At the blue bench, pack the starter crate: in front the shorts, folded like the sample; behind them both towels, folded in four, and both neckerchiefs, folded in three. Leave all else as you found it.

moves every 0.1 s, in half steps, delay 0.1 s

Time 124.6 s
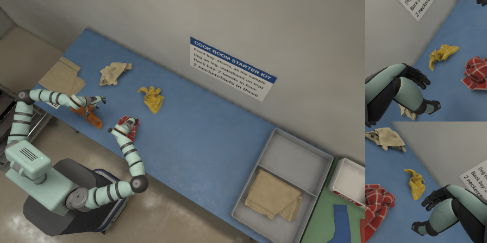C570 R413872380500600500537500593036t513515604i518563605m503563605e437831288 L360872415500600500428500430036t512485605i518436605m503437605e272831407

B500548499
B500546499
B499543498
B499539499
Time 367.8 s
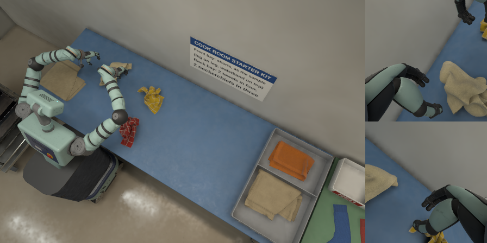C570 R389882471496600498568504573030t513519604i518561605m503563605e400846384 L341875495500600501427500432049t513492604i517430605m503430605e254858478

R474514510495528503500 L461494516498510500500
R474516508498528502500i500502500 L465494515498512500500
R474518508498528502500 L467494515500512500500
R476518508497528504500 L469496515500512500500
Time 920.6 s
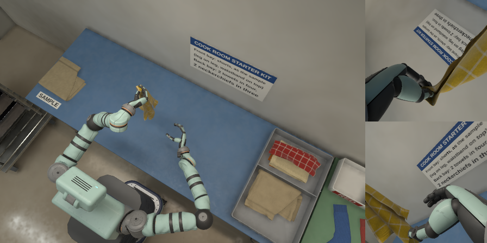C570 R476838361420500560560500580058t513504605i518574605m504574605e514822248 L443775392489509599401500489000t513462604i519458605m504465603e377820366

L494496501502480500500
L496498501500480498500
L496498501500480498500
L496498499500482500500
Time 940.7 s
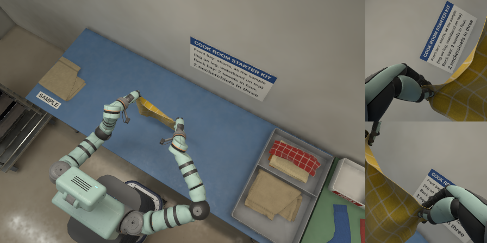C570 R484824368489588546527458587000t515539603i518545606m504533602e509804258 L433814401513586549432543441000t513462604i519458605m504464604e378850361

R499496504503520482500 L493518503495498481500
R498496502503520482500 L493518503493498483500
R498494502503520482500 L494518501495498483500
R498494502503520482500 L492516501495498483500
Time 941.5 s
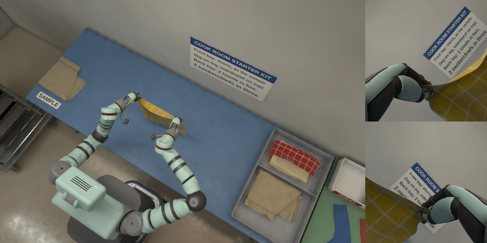C570 R486823370524584548538446575000t515539603i518545606m504532602e506801266 L431823402533584543446554435000t513462604i519458605m504465604e370862360

L498498498498500498500
hold
hold
hold
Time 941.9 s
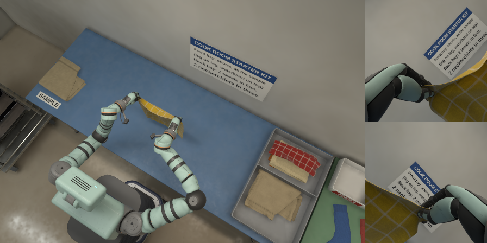C570 R486823370526584548539446574000t515539603i518545606m504532602e506801268 L431823402534584542447554435000t513462604i519458605m504465604e370863360

hold
hold
hold
hold
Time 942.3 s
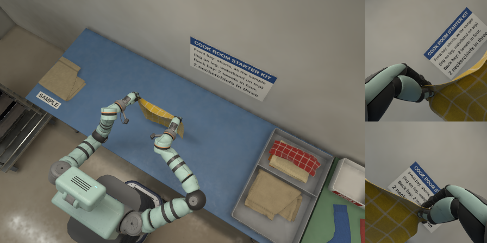C570 R486823370526584548539446574000t515539603i518545606m504532602e506801268 L431823402534584542447554435000t513462604i519458605m504465604e370863360

hold
hold
hold
hold
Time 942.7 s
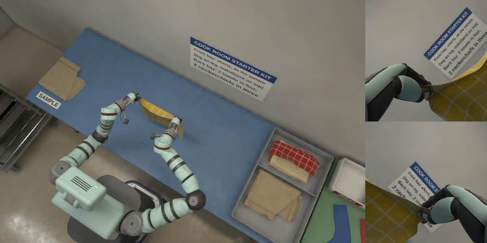C570 R486823370526584548539446574000t515539603i518545606m504532602e506801268 L431823402534584542447554435000t513462604i519458605m504465604e370863360

hold
hold
hold
hold
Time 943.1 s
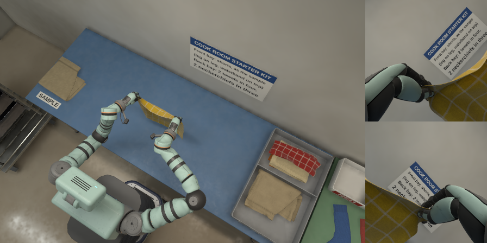C570 R486823370526584548539446574000t515539603i518545606m504532602e506801268 L431823402534584542447554435000t513462604i519458605m504465604e370863360

hold
hold
hold
R498496498
Re498498502 Le501500504
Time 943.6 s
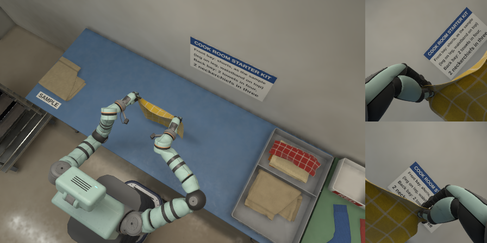C570 R486823370526584548539446574000t515539603i518545606m504532602e506801268 L431823402534584542447554435000t513462604i519458605m504465604e370863360

Re498502502 Le505504507
R498494498e499510504 L498494498e511506508
Re499514504 Le515506510
Re501518504 Le519508511
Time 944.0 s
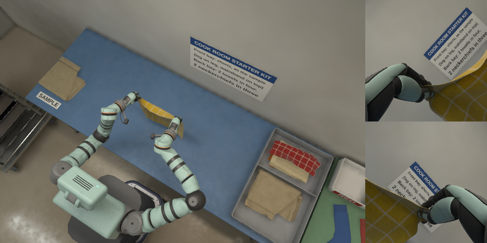C570 R486823370526584548539446574000t515539603i518545606m504532602e505802267 L431823402534584542447554435000t513462604i519458605m504465604e371864361

Re501522506 L496494497e520510511
R496494497e501524506 Le524510512
Re501526506 Le526510514
Re501528508 Le528510515
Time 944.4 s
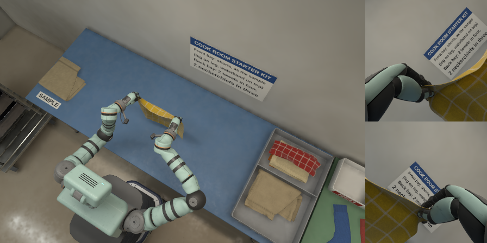C570 R486823370526584548539446574000t515539603i518545606m504532602e506807268 L431823402534584542447554435000t513462604i519458605m504465604e377866364

Re501528508 Le528510513
Re500530510 Le528508513
Re502530510 Le528508513
Re502532512 Le529508511
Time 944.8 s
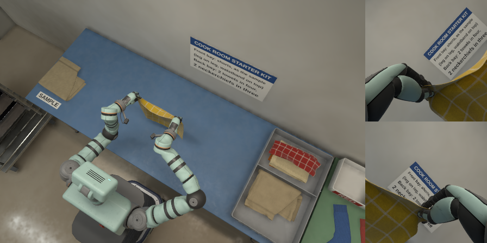C570 R486823370526584548539446574000t515539603i518545606m504532602e506812269 L431823402534584542447554435000t513462604i519458605m504465604e383868366

Re502532512 Le527508510
Re502532514 Le527508510
Re502532514 L496496497e525508508
R496496499e500528514 L496498497e521508507
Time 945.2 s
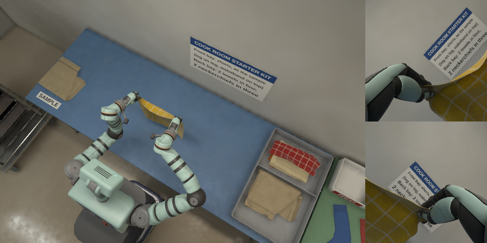C570 R486823370526584548539446575000t515539603i518545606m504532602e507819271 L431823402534584542447554435000t513462604i519458605m504465604e389869368

Re500524512 Le517506507
R496498497e500520512 L496498497e511506506
R498500498e500516510 Le507506505
Re501512508
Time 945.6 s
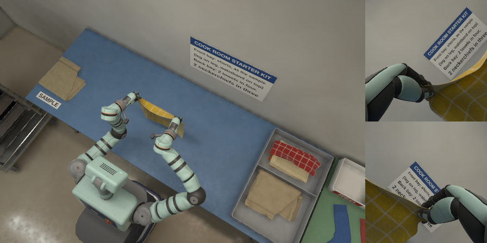C570 R486823370526584548539446574000t515539603i518545606m504532602e507824274 L432823402534584542447554435000t513462604i519458605m504465604e395870369

hold
R496498499
hold
hold
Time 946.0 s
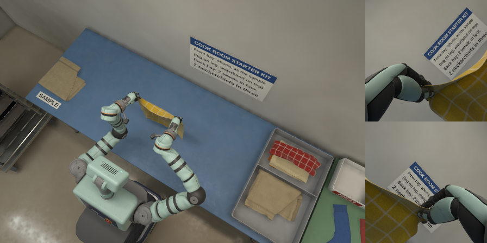C570 R486823370526584548539445574000t515539603i518545606m504532602e507825274 L431823402534584542447554435000t513462604i519458605m504465604e396870369

hold
hold
hold
B500497500
B501492500
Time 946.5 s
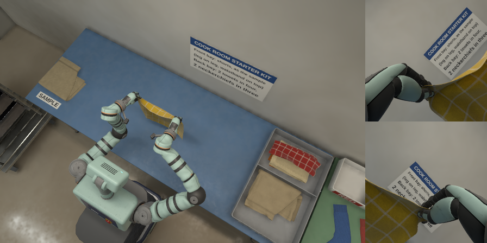C570 R486823370526584548539446574000t515539603i518545606m504532602e507825274 L431823402534584542447554435000t513462604i519458605m504465604e396870369

B502486500
B502480499
B503473499
B504467499
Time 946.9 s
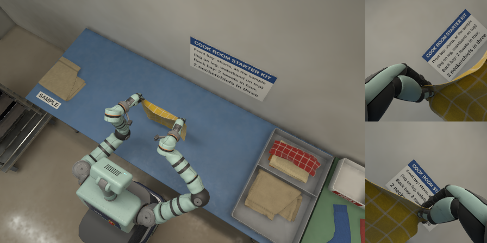C570 R492823367526584548539446574000t515539603i518545606m504532602e512825272 L438823400534584542447554435000t513462604i519458605m504465604e401870366

B504462500
B505458499
B505453499
B506448499
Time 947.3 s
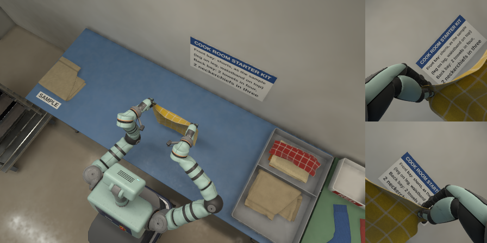C570 R509823359526584548539446574000t515539603i518545606m504532602e527825265 L454823392534584542447554435000t513462604i519458605m504465604e416870360

B506443499
B506440498
B507437498
B508435499
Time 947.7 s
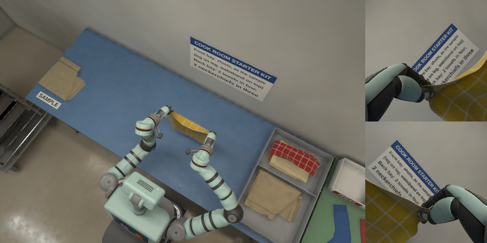C570 R536823347526584548539446574000t515539603i518545606m504532602e556825251 L482823380534584542446554435000t513462604i519458605m504465604e446870347

B508432499
B507430498
B507429498
L499496494 B508429499
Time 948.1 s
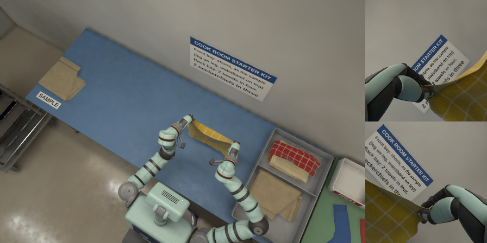C570 R561824335526584547540446574000t515539603i518545606m504532602e578825241 L507823369534584542446554435000t513462604i519458605m504465604e467870337

B508429499
B508429498
B508430498
B508431499
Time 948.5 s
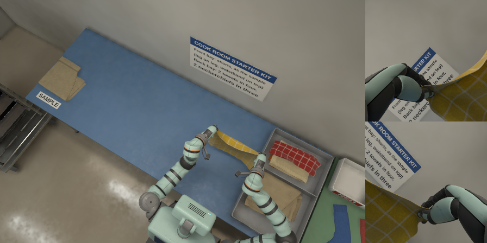C570 R591823322527584547540446574000t515539603i518545606m504532602e606825227 L537823355535584542446554436000t513462604i519458605m504465604e497870324

B507434499
B507436498
B507439498
B506443499
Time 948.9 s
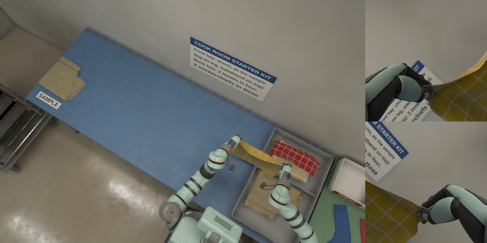C570 R618823308527584547540446573000t515539603i518545606m504532602e634825214 L565823342535584542446554436000t513462604i519458605m504465604e524870311

B506447499
B505451499
B505457499
B504462499
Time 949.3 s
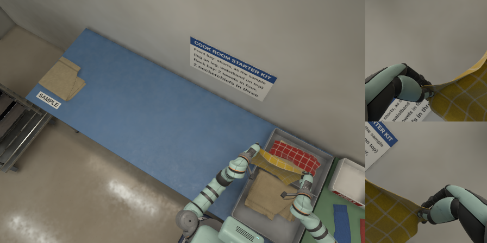C570 R640824298527584547541446573000t515539603i518545606m504532602e656825204 L586823332535584541445554436000t513462604i519458605m504465604e547870301

B504466499
B503472500
B502478500
B502484500
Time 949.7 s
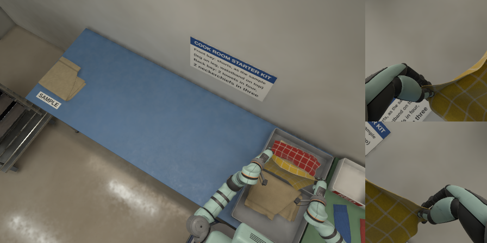C570 R653824292527584547541446573000t515539603i518545606m504532602e669825197 L599823326535584541445554436000t513462604i519458605m504465604e561870294

B501490500
R494496501
hold
hold
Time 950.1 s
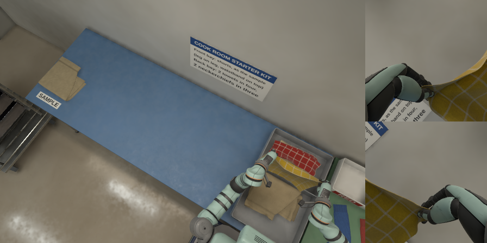C570 R656823290527584547541446573000t515539603i518545606m504532602e674825195 L602823325535584541445554436000t513462604i519458605m504465604e565870292

hold
hold
hold
hold
